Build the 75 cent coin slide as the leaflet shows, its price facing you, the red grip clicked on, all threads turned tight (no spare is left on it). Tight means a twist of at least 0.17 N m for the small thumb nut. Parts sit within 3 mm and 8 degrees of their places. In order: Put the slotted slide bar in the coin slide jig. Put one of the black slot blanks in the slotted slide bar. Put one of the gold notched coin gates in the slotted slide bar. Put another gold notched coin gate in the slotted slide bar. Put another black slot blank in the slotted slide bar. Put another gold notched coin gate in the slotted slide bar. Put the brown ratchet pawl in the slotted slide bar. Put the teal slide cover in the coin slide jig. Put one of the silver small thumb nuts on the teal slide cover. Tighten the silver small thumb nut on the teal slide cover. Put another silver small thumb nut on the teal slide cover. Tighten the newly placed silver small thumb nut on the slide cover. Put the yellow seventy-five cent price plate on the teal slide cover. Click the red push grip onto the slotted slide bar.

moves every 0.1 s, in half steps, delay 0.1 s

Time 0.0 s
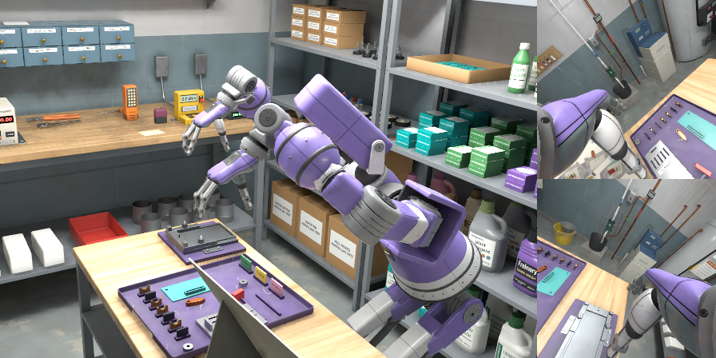C520 R464635665500600500407500463096t515488623i521606624m504606625r487607622e510633728 L483634557500600500593500537096t515512623i521394624m504394625r487393622e559622525

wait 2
Ri501500500r500489501
Ri502500500m501500500r500458494
Ri502500500m502500500r502437467
Rm502500500r503451448
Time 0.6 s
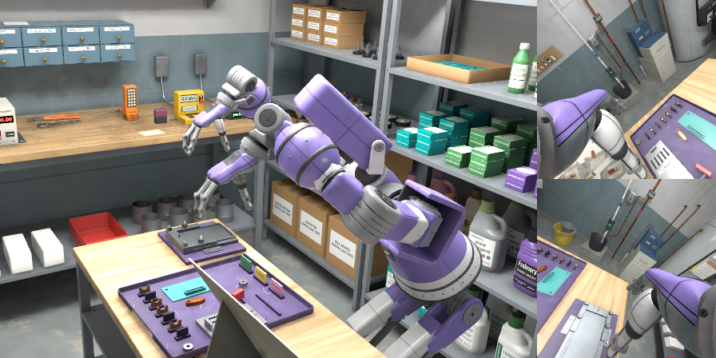C520 R464635665500600500407500463096t515488623i523605624m505606625r487575619e510633728 L483634557500600500593500537096t515512623i521394624m504394625r487393622e559622525

Rr502480459
Rr501497481
Rr500499493
Rr500500495
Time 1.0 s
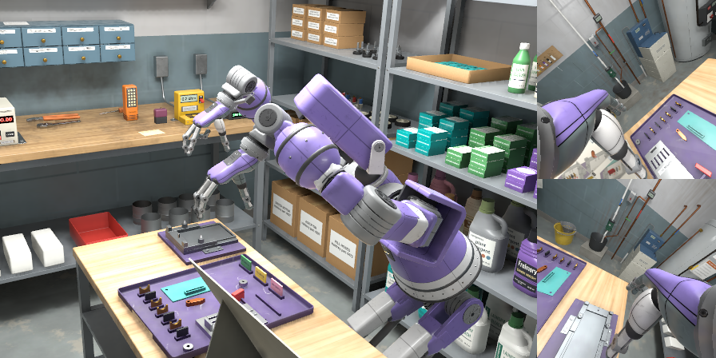C520 R464635665500600500407500463096t515488623i523606624m506606625r490540571e510633728 L483634557500600500593500537096t515512623i521394624m504394625r487393622e559622525

Rr500501496
R501504493496500497500
R503508480489500492500
R505514468482500487500
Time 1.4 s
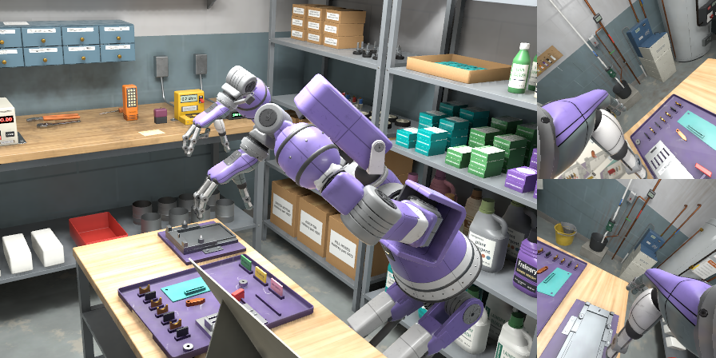C520 R464636664501600498407500463096t515488623i523606624m506606625r490540566e510633728 L483634557500600500593500537096t515512623i521394624m504394625r487393622e559622525

R510516456471502482500
R513518445465504474500
R517518436458504466500
R521516427452508458500
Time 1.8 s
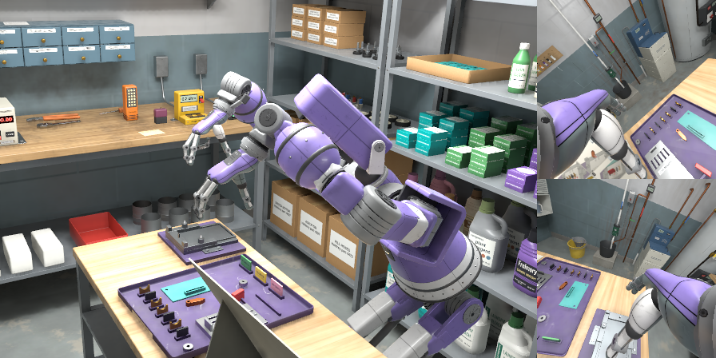C520 R467639651520594473407509464096t515488623i523606624m506606625r490540566e508637727 L483634557500600500593500537096t515512623i521394624m504394625r487393622e559622525

R524510420445512450500
R527500416440516437500
R526488419435520424500
R517476424433526412500
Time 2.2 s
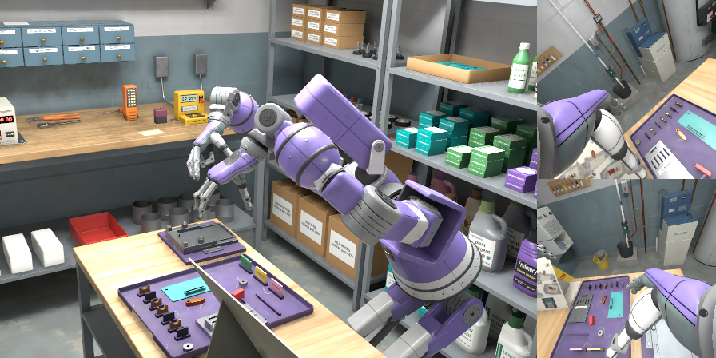C520 R474638632549559436413535465096t515488623i523606624m506606625r490540566e506642726 L483634557500600500593500537096t515512623i521394624m504394625r487393622e559622525

R503464435433530400500
R482456446434534386500
R456456462434536372500
R433460482435538362500
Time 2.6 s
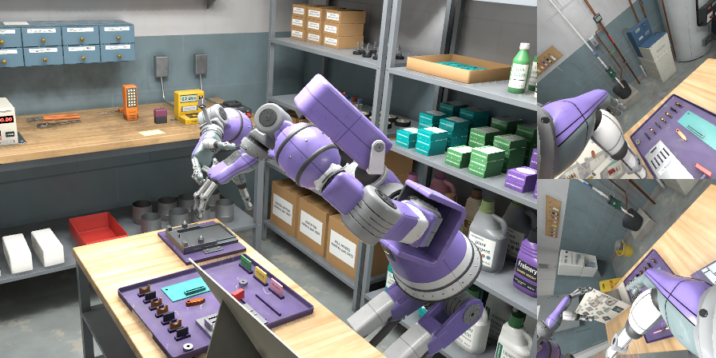C520 R472628621551492414441570459096t515488623i523606624m506606625r490540566e505648725 L483634557500600500593500537096t515512623i521394624m504394625r487393622e559622525

R426458502438532367500
R451442518446522395500e518502520
R477428529452516417500e528478530
R494424538458516432500e533470534
